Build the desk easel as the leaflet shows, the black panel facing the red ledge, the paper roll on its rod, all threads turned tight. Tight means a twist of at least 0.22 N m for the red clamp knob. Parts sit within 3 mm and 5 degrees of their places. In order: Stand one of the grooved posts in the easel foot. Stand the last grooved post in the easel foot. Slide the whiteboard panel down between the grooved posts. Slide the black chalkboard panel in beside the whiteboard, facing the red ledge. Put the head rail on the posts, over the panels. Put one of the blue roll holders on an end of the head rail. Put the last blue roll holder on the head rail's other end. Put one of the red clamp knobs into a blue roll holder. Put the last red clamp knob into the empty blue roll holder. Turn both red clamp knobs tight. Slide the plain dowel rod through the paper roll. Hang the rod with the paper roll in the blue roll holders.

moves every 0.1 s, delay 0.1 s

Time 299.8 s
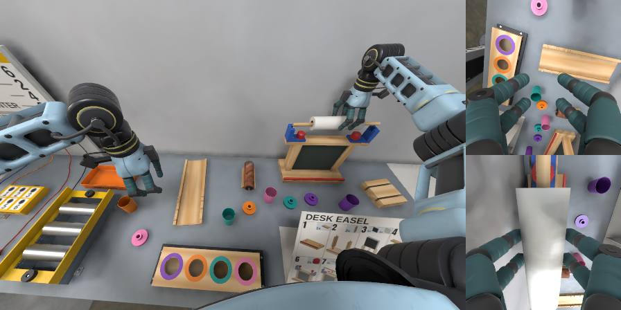C548 R608592374502600500497500400048t518468631i519532631m481532631r481468631e603548298 L446590305501600500476500597034t519525631i519475631m481475631r481525631e385545258 E485548

R498505498
R497502498
R496501498
R496500498
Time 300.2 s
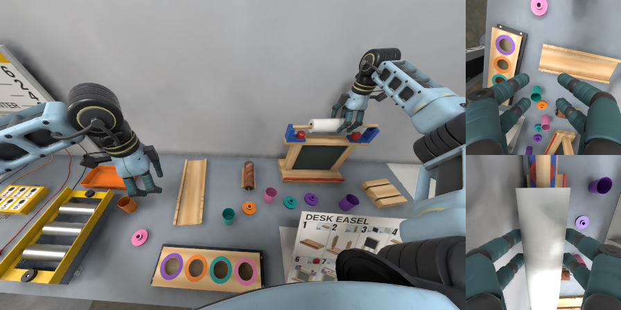C548 R608594374503600500497500400048t518468631i519532631m481532631r481468631e603549297 L446590305501600500476500597034t519525631i519475631m481475631r481525631e385545258 E485548

R496501498500500501500
R498502498500500502500
R499503498500500503500
R499503498
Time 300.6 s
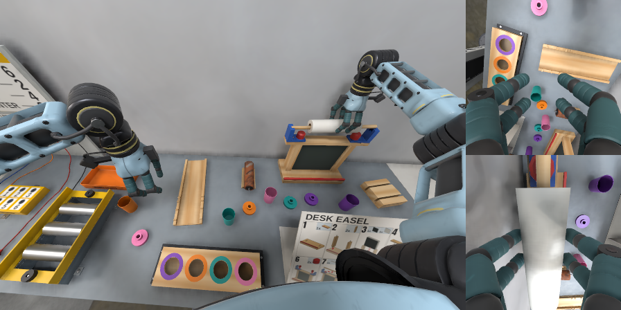C548 R607595374502600500497500400048t518468631i519532631m481532631r481468631e603549297 L446590305501600500476500597034t519525631i519475631m481475631r481525631e385545258 E485548

R499503498500500503500
R499504498
R499505498e498499502
R499506498e499500500
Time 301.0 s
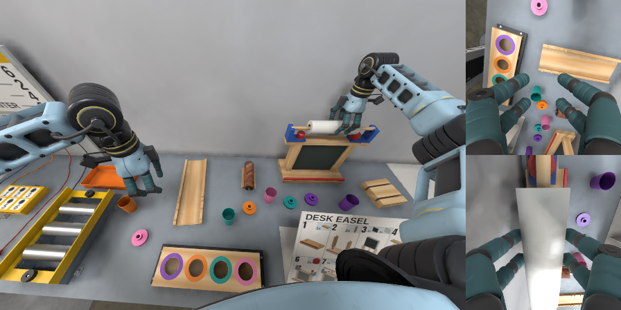C548 R607597374499600500497499400048t518468631i519532631m481532631r481468631e603550297 L446590305501600500476500597034t519525631i519475631m481475631r481525631e385545258 E485548

R499506498
R500505498
R500504498
R499502498
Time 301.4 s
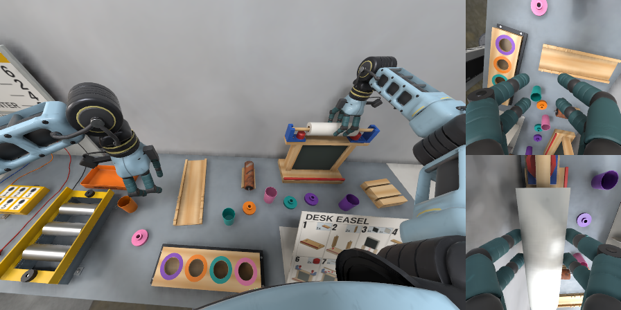C548 R607600374499600499497499400048t518468631i519532631m481532631r481468631e604550297 L446590305501600500476500597034t519525631i519475631m481475631r481525631e385545258 E485548

hold
hold
hold
R499499498t500509498i500484496m500486497r500514497
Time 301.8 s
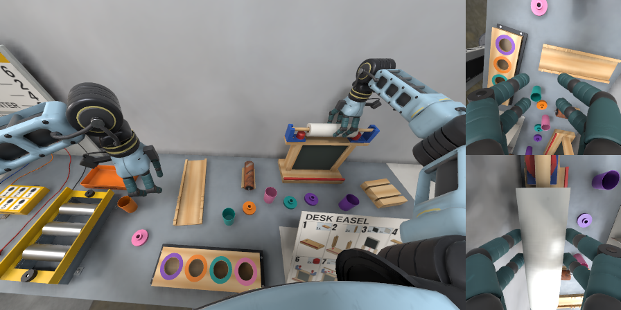C548 R607601374499600499497499400048t518468631i519532631m481532631r481468631e604550297 L446590305501600500476500597034t519525631i519475631m481475631r481525631e385545258 E485548

Rt500503499i500495499m500495499r500505499
Rt500499500i500501500m500501500r500499500
Rt500497500i500503500m500503500r500497500
Rt500495500i500505500m500505500r500495500
R499498499t500486500i500514500m500514500r500486500
R499494499t500489500i500511500m500511500r500488500
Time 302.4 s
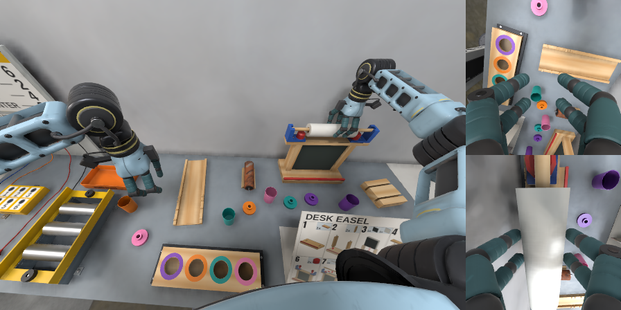C548 R607601374499600500497500400054t518465631i519535631m481535631r481465631e604550297 L446590305501600500476500597034t519525631i519475631m481475631r481525631e385545258 E485548

R499487499t500493500r500492500
R499472498
R499458497
R494447495
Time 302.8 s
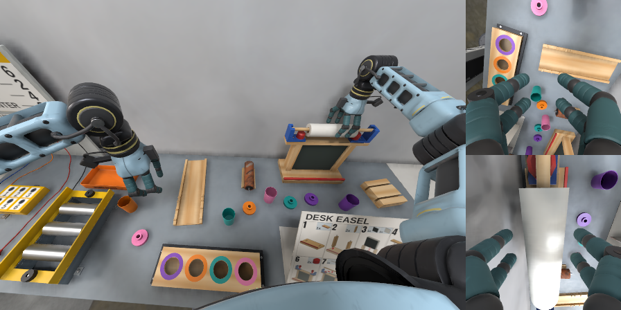C548 R607597374499600500497500400075t518454631i519546631m481546631r481454631e603549297 L446590305501600500476500597034t519525631i519475631m481475631r481525631e385545258 E485548

R488442491
R477441486
R469443481
R468451480
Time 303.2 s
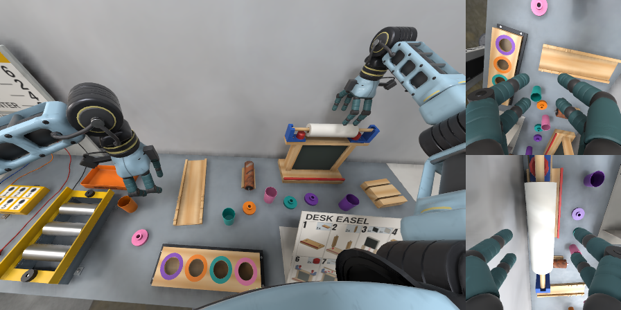C548 R604580372498600500497500400076t518454631i519546631m481546631r481454631e603544298 L446590305501600500476500597034t519525631i519475631m481475631r481525631e385545258 E485548

R473461482500500500500
R482475488
hold
hold
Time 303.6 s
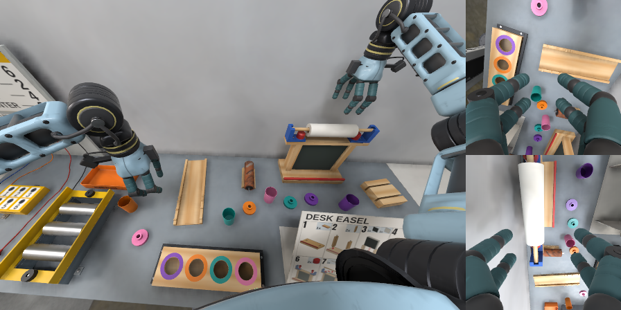C548 R595566367499600500497500400076t518454631i519546631m481546631r481454631e604540296 L446590305501600500476500597034t519525631i519475631m481475631r481525631e386545258 E485548

hold
R499499498
hold
hold
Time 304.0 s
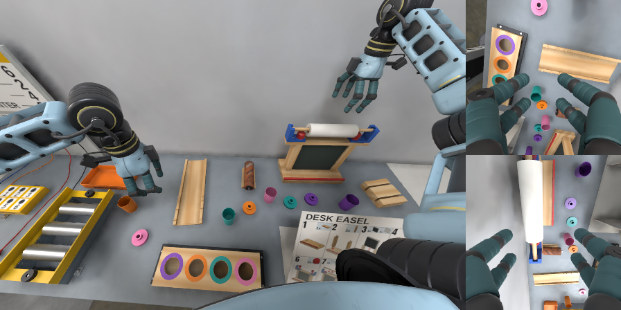C548 R594566367499600500497500400076t518454631i519546631m481546631r481454631e603540296 L446590305501600500476500597034t519525631i519475631m481475631r481525631e385545258 E485548

hold
hold
hold
hold
